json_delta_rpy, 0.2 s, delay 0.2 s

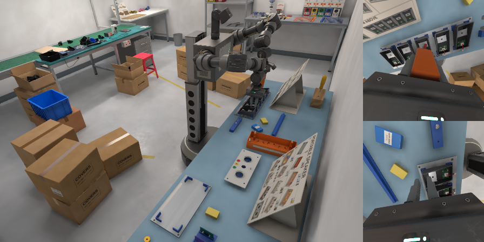R 450 -234 108, 0 0 -100, -100 3 0, 18. L 429 -34 188, 0 0 -100, -53 -85 0, 42. Base. Camera 765 -1593 931, -46 68 -57, 85 52 -6

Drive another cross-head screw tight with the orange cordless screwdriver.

{"left": {"position": {"x": 0.0, "y": -0.5, "z": 0.1}, "rotation": {"roll": -0.1, "pitch": 0.0, "yaw": -0.3}, "grip": 0.29}}
